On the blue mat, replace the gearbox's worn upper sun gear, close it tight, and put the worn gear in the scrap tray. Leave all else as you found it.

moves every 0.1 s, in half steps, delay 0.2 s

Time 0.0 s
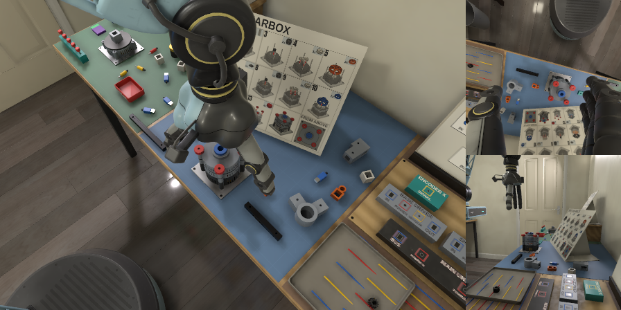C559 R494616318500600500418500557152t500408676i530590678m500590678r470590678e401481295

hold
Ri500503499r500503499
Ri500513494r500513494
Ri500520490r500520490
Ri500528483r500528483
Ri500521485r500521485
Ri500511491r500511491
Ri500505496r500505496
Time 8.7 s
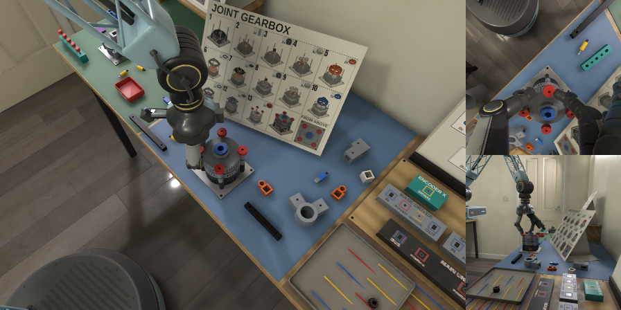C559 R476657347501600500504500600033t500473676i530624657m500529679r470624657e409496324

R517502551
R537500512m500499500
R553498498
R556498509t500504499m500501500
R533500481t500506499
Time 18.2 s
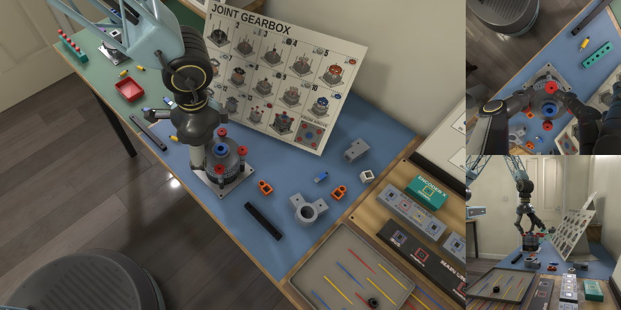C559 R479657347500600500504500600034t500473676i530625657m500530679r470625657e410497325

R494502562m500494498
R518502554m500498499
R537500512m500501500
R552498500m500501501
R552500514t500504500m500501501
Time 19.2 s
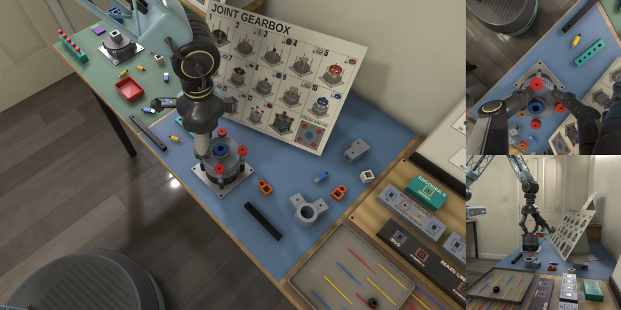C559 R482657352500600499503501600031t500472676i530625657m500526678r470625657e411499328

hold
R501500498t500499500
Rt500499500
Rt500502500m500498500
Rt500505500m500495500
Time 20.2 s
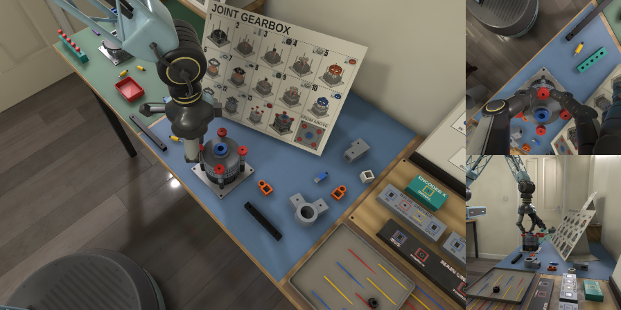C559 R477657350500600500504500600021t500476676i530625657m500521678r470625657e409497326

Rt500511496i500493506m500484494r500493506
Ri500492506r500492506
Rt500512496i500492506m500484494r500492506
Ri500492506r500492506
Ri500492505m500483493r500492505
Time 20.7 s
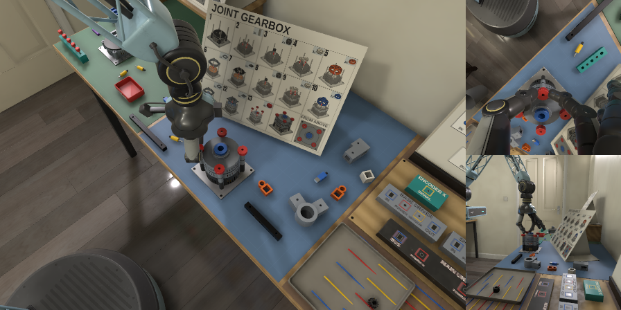C559 R477657350500600500504500600017t500478675i530619662m500518677r470619662e409497326

Ri500492505r500492505
Rt500512496i500492505m500482493r500492505
R500498500i500492505r500492505
R500496500i500492504r500492504
R500494500
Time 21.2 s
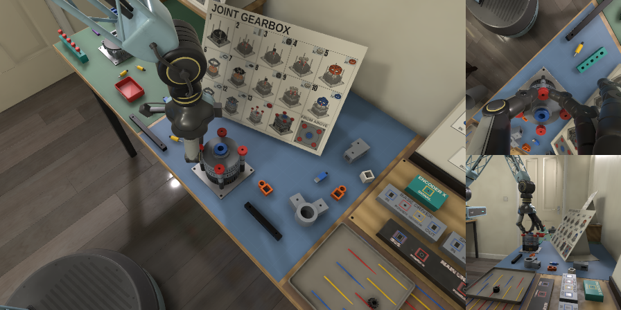C559 R477657350500600500504500600017t500478675i530606670m500519677r470606670e409497326

R500492500i500495502r500495502e491498504
R500490500
R499490502
R501490498
R501492498
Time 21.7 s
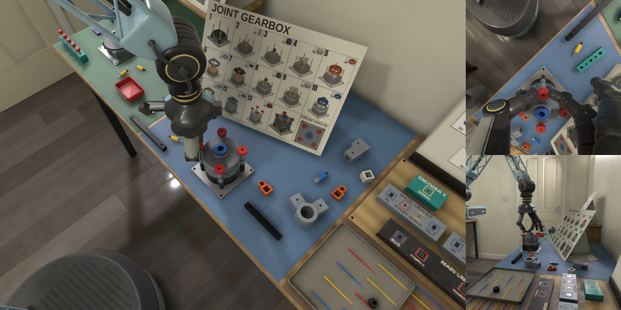C559 R477655350500600500503500600017t500479675i530596675m500519677r470596675e408497326

hold
hold
R500500500
hold
R499496502500502500500
R497482505500508500500
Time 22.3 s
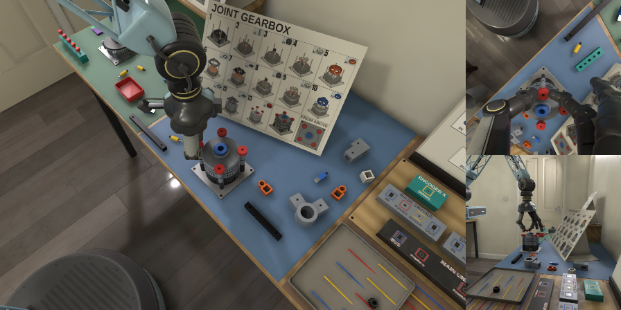C559 R477654350500600500504500600017t500479675i530596676m500519677r470596676e407496326

R493470515500518500500
R486468529500538500500
R481480545500558500500
R476514556500570500500
R476548556500570500500
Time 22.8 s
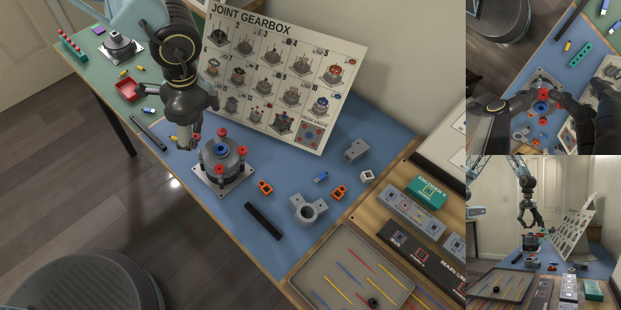C559 R475648354500600500523500597017t500479675i530596676m500519677r470596676e402494327

R482580543498554499500
R488594526500534500500e520558565
R495594511500518500500e533554549
R498584503e537546531
R499570502501502498500e535538520
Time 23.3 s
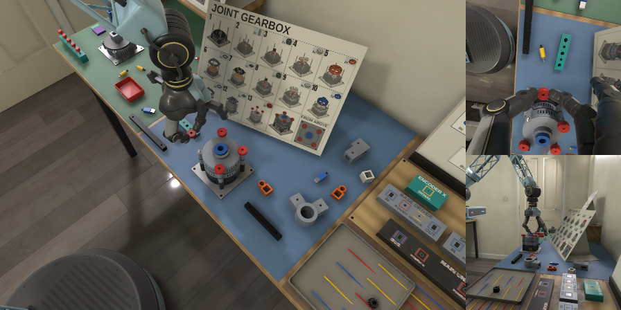C559 R470665365499600499565501576017t500479675i530596676m500519677r470596676e400504343

R500556500e529532514
R500540500e522522509
R498528499e517516503
R500514500e509508501
Re504504500
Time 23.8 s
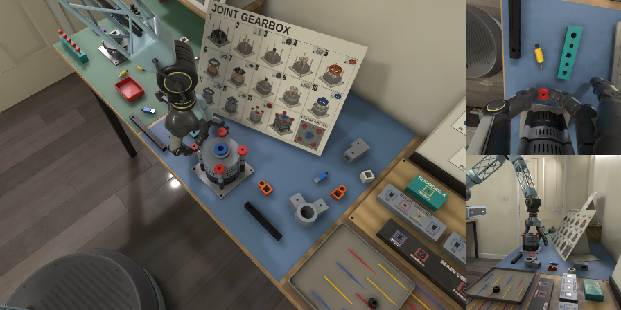C559 R470680366500600499567501574017t500479675i530596676m500519677r470596676e408514349

R500500500
hold
Rt500509497m500486495
Rt500503499m500495499
Rt500499500m500501500
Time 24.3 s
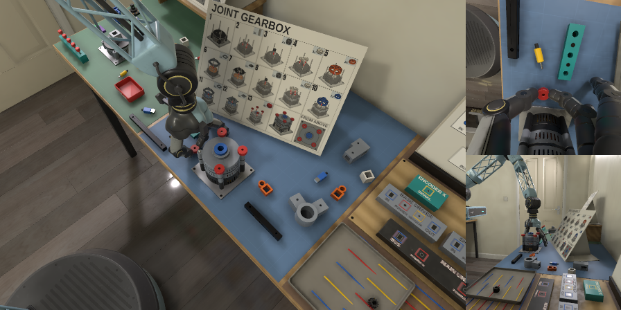C559 R470681366500600500567500574017t500479675i530596676m500519677r470596676e410515349

hold
Rt500499500m500500499
Rt500499500m500500499
Rt500497500m500502500
Rt500496500m500503500
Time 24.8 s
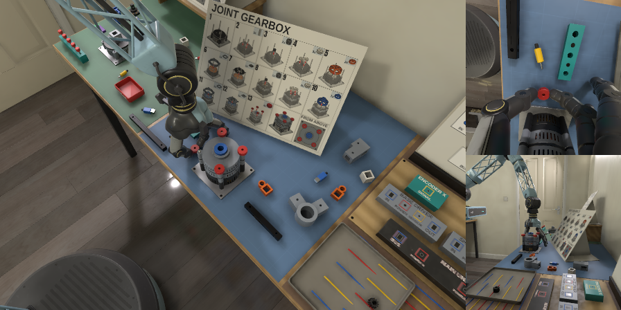C559 R470681366500600500567500574020t500477675i530596676m500521678r470596676e410515349

Rt500497500
Ri500514493m500502500r500514493
Rt500499500i500517491m500502500r500517491
R500498500i500516490r500519488
R500494500i500514490m500501501r500514490
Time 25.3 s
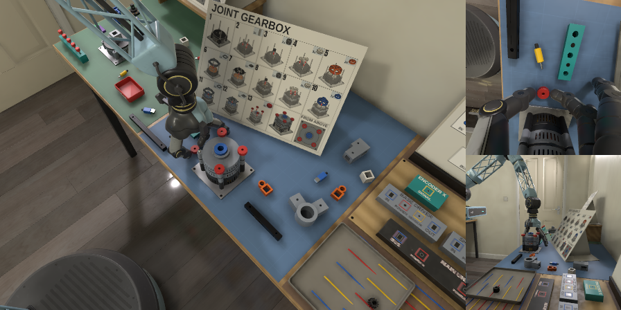C559 R470681366500600500567500574027t500473675i530599675m500524677r470599675e410515349

R500476500i500513490r500512491
R500450500t500499500r500508493
R504416498500498500500i500505496
R511390493500494500500i500502498e452442463
R527376487500484500500r500502499e460440451
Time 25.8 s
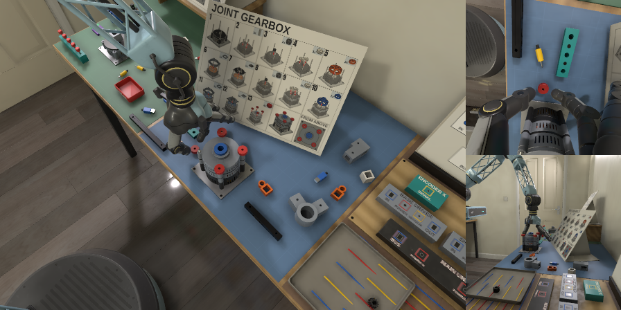C559 R470674366500600500567500575029t500473675i530623658m500525678r470623659e407512348

R547378478499472502500i500501499e480446442
R576404463499456502500i500503497e516468444
R596440452499444502500
R601476453499442502500
R593500454499446502500
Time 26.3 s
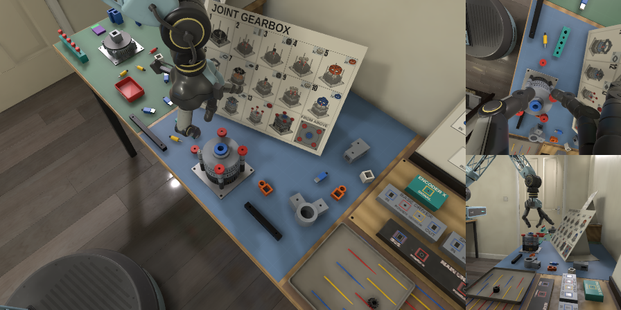C559 R479648361500600500551500586030t500472675i530622659m500525678r470625657e401498335

R576516463500456500500
R559522471501466498500
R537524483501478498500
R520524491501488498500
R508516495
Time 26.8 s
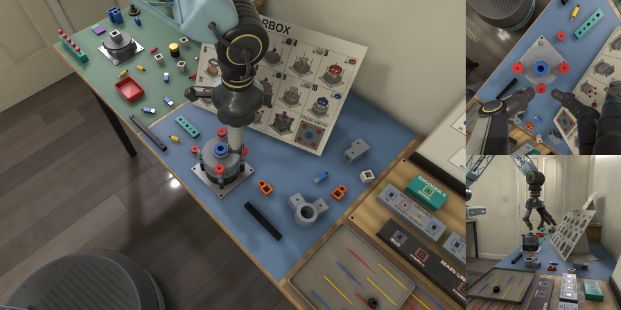C559 R501647350500600500509500600030t500472675i530622659m500525678r470625657e417502326

hold
hold
hold
hold
R498514499
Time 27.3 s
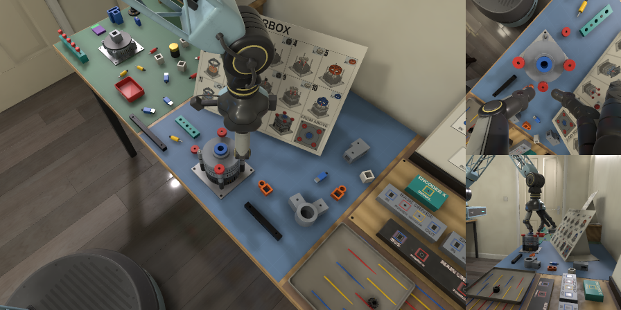C559 R504651349500600500503500600030t500472675i530622659m500525678r470625657e421504326

R497526501
R497532501
R504524498
R518516478e517514503
R531508465e522512495
R508502479e506502494
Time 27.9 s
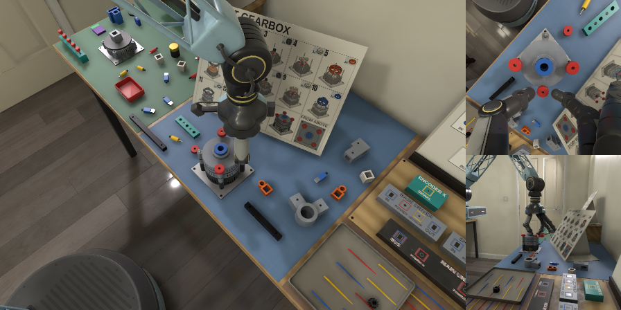C559 R503656349500600500504500600030t500472675i530622659m500525678r470625657e423507327

R472500499e486490500
R449500498m500496498e475480498
R449500491m500493498e477478495
R467500522e481494512
R491500563m500494499e487512532
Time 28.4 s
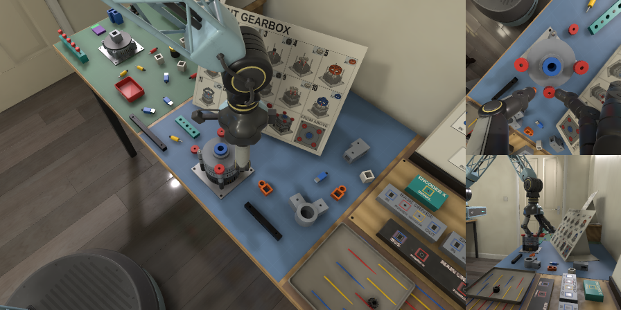C559 R502657346501600501504499600036t500472675i530622659m500532680r470625657e423506326

R518500554e505522527
R537500512m500501500e521520508
R550498499500500500500t500501500e528522501
R552500512
R531502481t500505499
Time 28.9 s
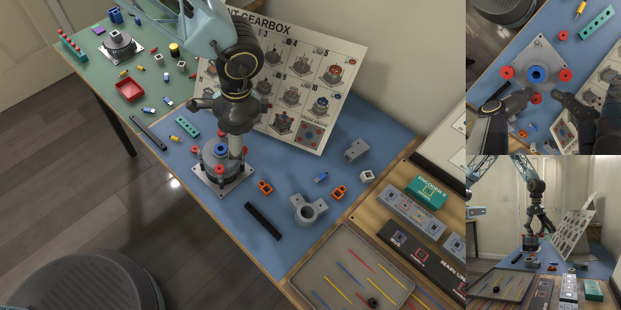C559 R501657352500600500504500600032t500469676i530622659m500524678r470625657e421508330

R507500440t500507499
R481496448
R463498488t500501500
R450502501
R449500491t500499500m500494499
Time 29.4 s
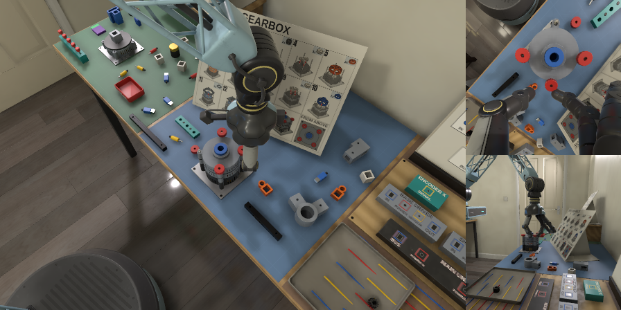C559 R508657345500600500504500600030t500472676i530622659m500526678r470625657e425508326

R468498520
R491500563m500493499
R518502554m500497499
R537500512m500500501
R552498497m500501500
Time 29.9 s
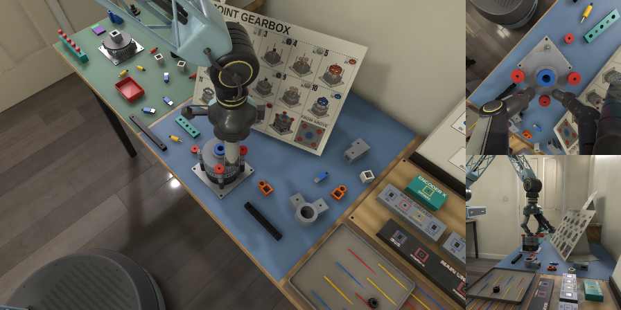C559 R498657348500600500504500600030t500473676i530622659m500526678r470625657e420506328

R556500509e523524508
R533504481t500505499
R507500440t500507499
R481496448t500504499
R461498487t500501500
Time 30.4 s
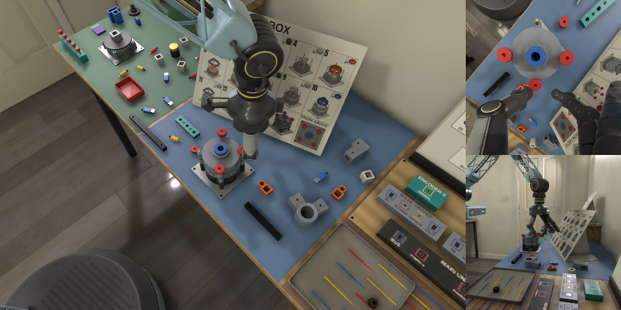C559 R508657352500600499504501600033t500470676i530622659m500525678r470625657e425511329

R448502503
R449502491t500499500m500494499
R470498521m500493499
R492500561m500492498
R518500554m500497499
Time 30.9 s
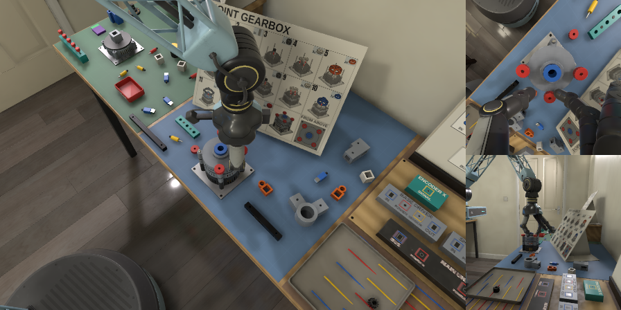C559 R500657345500600500504500600035t500473676i530622659m500531679r470625657e421505325

R537502512m500501500
R552500497
R553500510e523524508
R532502483t500505499
R507500440t500507499
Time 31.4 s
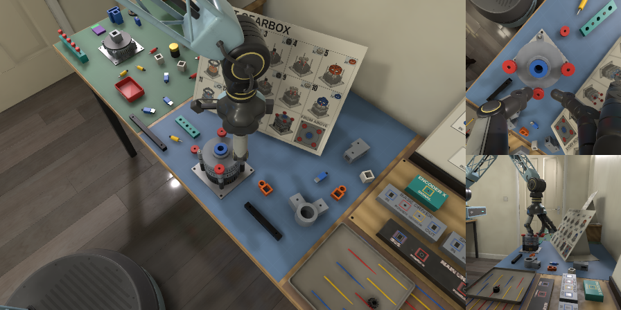C559 R504657351500600500504500600034t500468676i530622659m500525678r470625657e423509329

R482498446t500505499
R461498487t500501500
R448502503
R449500484m500494499
R471498479t500499500m500493499
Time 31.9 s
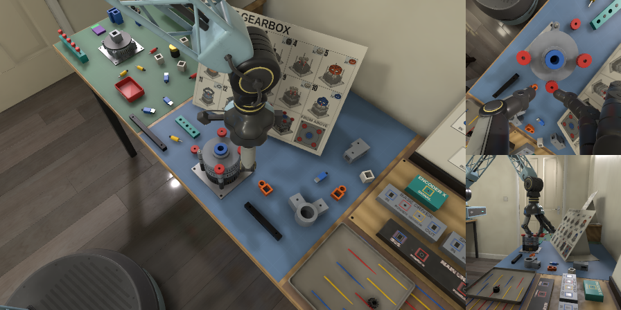C559 R505657345500600501504499600034t500473676i530622659m500531679r470625657e424507326

R489500491m500491498
hold
Rm500493498
R500500504m500494499
R500500540
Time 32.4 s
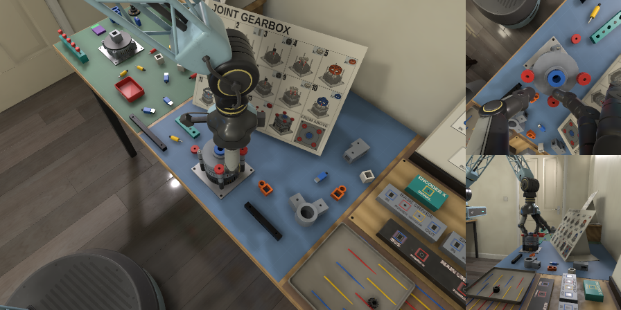C559 R498657343500600500503500600031t500472676i530622659m500527678r470625657e421504324

R505500571
R521500553m500501500
R537500512m500503500e516522512
R552498500m500504501
R551500509
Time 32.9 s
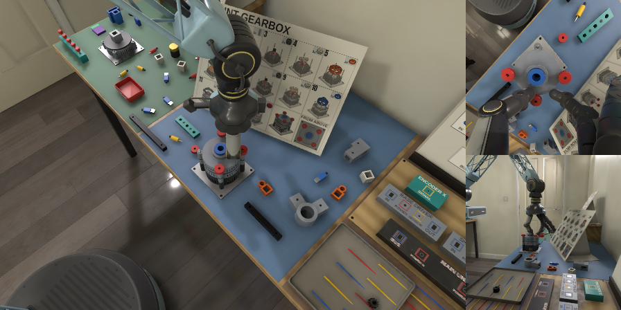C559 R499657353500600499504501600028t500471676i530622659m500522677r470625657e421507329

R532502480t500506499
R508500439t500508499m500501500
R481498448t500505499
R460498489t500501500
R447502502t500499500
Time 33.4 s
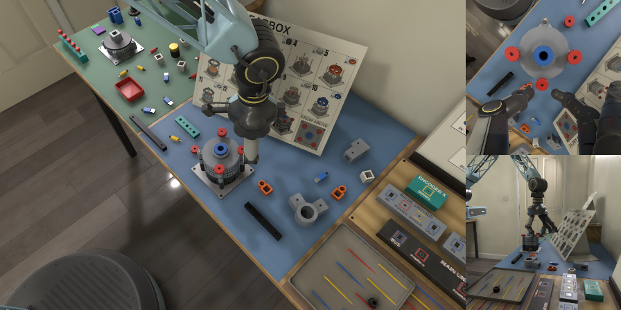C559 R508657347500600499504501600030t500472676i530622659m500525678r470625657e426509327

R449500491m500494499
R471498520m500493498
R492500561m500492498
R518502554m500497499
R537502512m500501500e516522515
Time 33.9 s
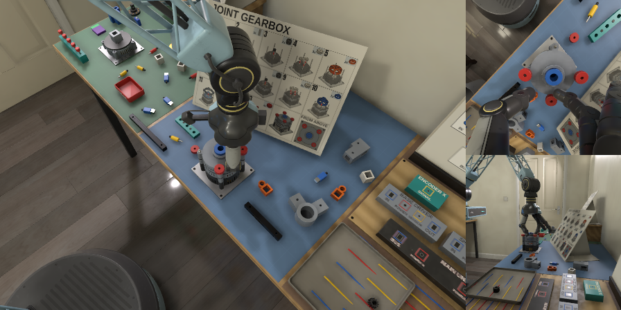C559 R499656346500600500504500600031t500473676i530622659m500527678r470625657e421504326

R552500497
R553500510
R532502483t500505499
R507500440t500507499
R481496448t500504499
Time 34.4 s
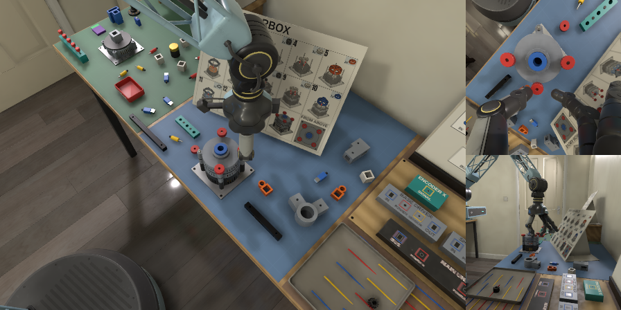C559 R507657352500600500504500600035t500467677i530622659m500525678r470625657e424510330

R461498487t500501500
R450502501m500498500
R449500491t500499500m500494499
R470498521m500493499
R491500563m500492499
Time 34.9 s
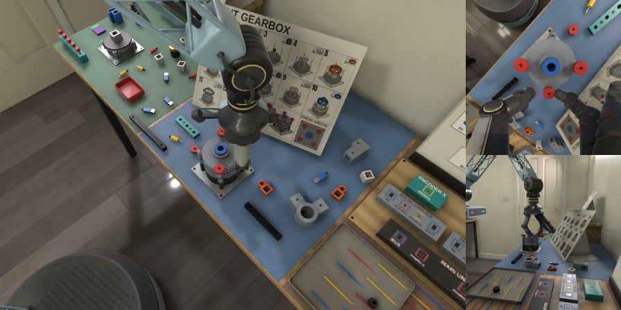C559 R502657346500600500504500600035t500473676i530622659m500531679r470625657e423506326

R518502554m500497500
R539500510m500501500
R552498497e525524506
R553500510
R532502483t500505499
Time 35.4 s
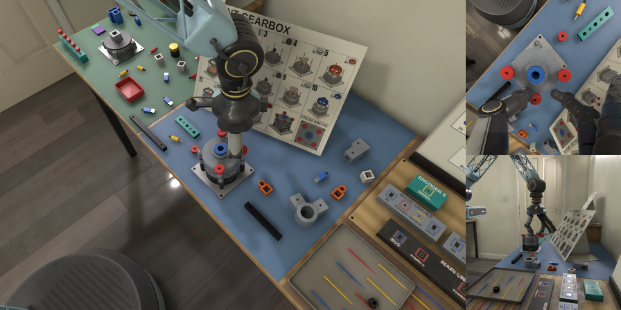C559 R500657353500600499504501600031t500470676i530622659m500524678r470625657e422507329

R508500442t500507499
R482498446
R460500489t500501500
R447502502
R449500491t500499500m500494499
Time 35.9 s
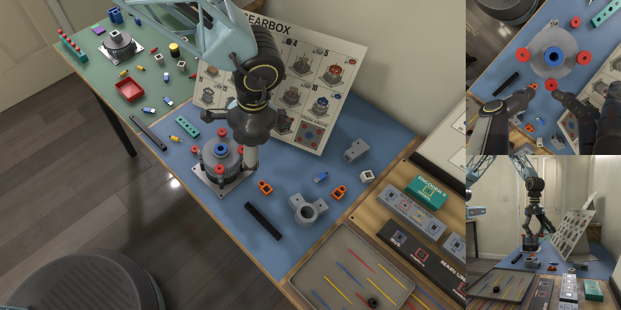C559 R507656344500600500504500600031t500473676i530622659m500528678r470625657e425508326

R471498520m500493499
R492500561m500492498
R518502554m500497499
R539500513m500501500
R552498497e525524509
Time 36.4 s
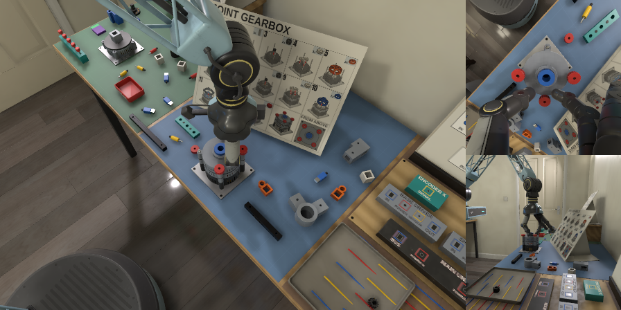C559 R499656350500600500504500600029t500472676i530622659m500525678r470625657e420505328

R553500510
R532502483t500505499
R508500442t500506498
R482498446t500504499
R460498489t500501500
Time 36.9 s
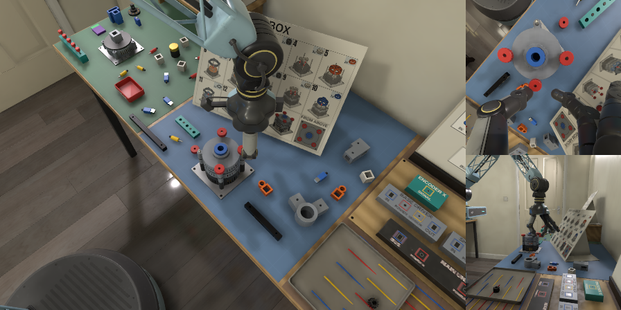C559 R508657352500600499504501600033t500469676i530622659m500525678r470625657e425510330

R447500502
R449500484m500494499
R472500477m500493499
Rm500492498
R498502499m500492498
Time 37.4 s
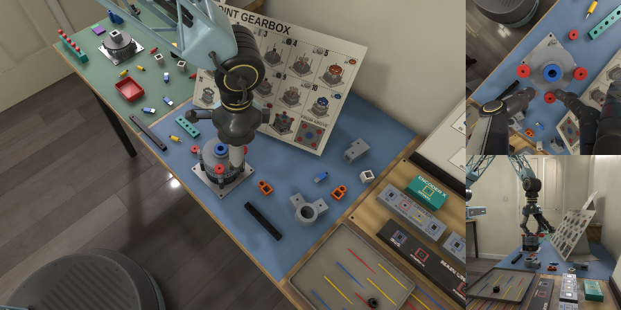C559 R500656345500600500504500600035t500473676i530622659m500531679r470625657e421504325

hold
R501500506
R500500540
R503500573
R521498553m500502501
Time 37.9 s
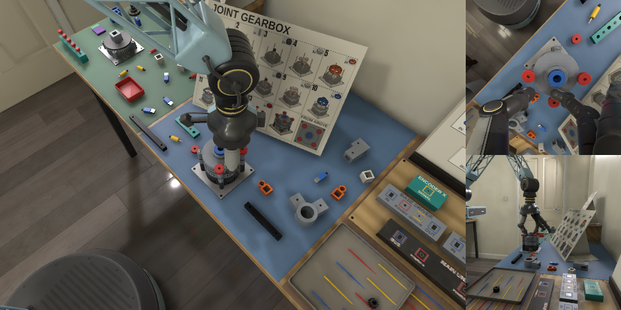C559 R498656343500600500503500600027t500472676i530622659m500523677r470625657e421504325

R537500512m500504501
R553500498t500501500
R554500508e523524508
R531502481t500505499
R505500439t500505498
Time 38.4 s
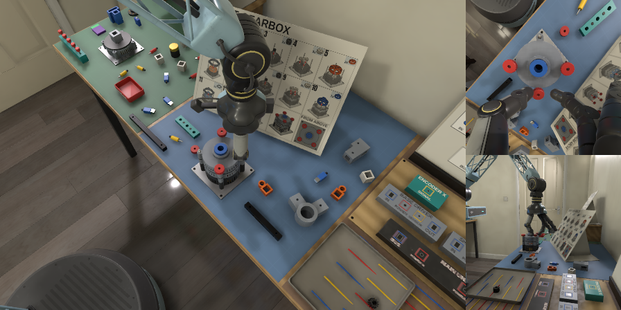C559 R504656351500600500504501600033t500468677i530623659m500524678r470625657e423509329

R480498445t500503499
R461498487t500501500
R448500503t500499500m500499500
R449502487m500494499
R470500502
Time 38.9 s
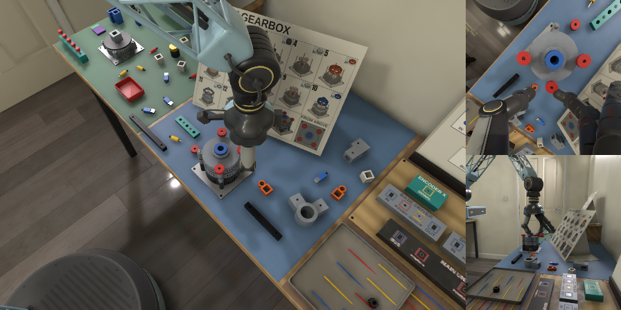C559 R505656345500600501504499600034t500473676i530623659m500531679r470625657e424507326

R491502532m500493498
R518502535m500498499
R535502512
R530500498m500501500
Rm500501501
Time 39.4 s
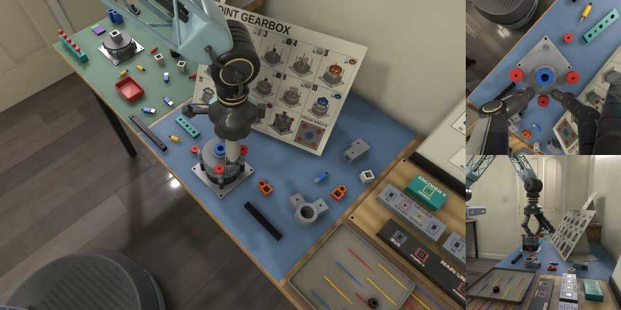C559 R499657349500600500503500600029t500472676i530623659m500524677r470625657e421506327

hold
hold
Rt500501500i500502498m500498500
Rt500504500m500495500
Rm500495500
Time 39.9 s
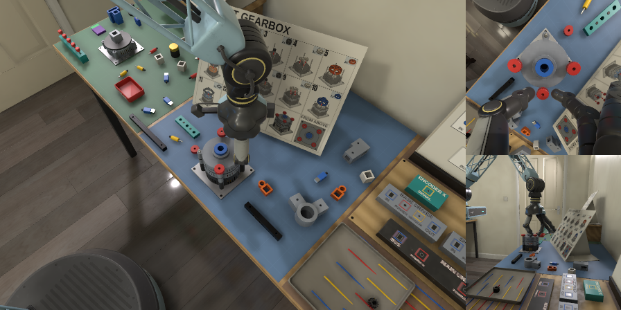C559 R503657349500600500504500600030t500472676i530623659m500526678r470625657e423507327

Rt500504500m500495500
Rt500504500m500496500
Rt500504500
Rt500503499i500502498m500493497r500498501
Rt500507497i500498501m500486494r500495505
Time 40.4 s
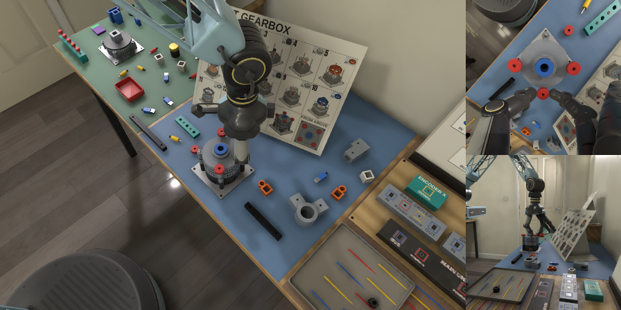C559 R503657349500600500504500600022t500475676i530622660m500521678r470625657e423507327

Rt500510496i500494505m500481492r500493506
Rt500511496i500493506r500492506
Rt500511496i500494504r500492506
Ri500495503m500482493r500492506
Rt500512496i500495503r500492505
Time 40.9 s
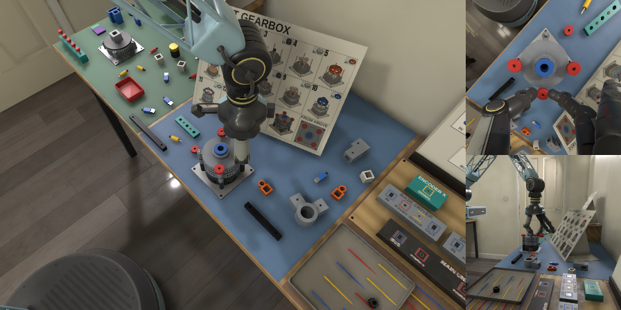C559 R503657349500600500504500600018t500477675i530614666m500518677r470618663e423507327

Ri500493504m500481493r500492505
R500498500i500492505r500492505
R500494500i500493504r500492505
R500492500i500495503m500481492r500492504
R500492500
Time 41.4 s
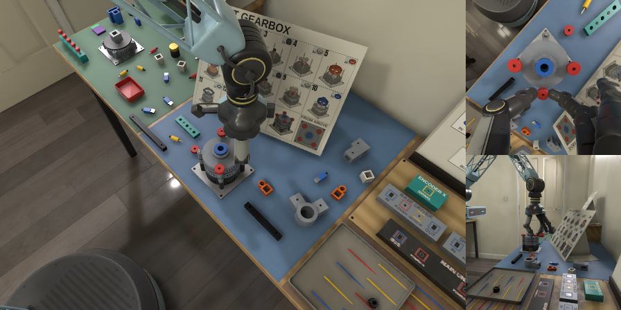C559 R503656349500600500504500600017t500477675i530604672m500518678r470606671e423507327

R500492500
R500492500i500499500r500496501
R500490500
R500492500
R500494500i500497501
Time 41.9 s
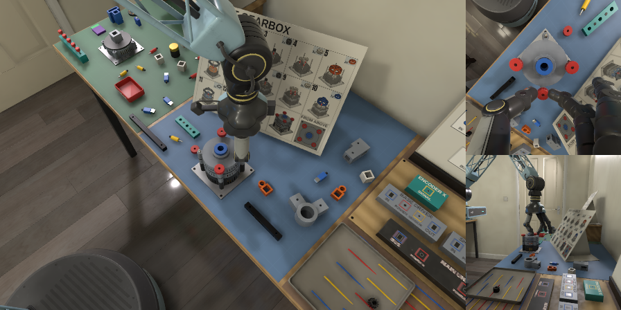C559 R503655349500600500504500600017t500477675i530600675m500518678r470597675e422506327

hold
Ri500496501
hold
R499498497500502500500
R493484489500512500500
R487470475500526500500
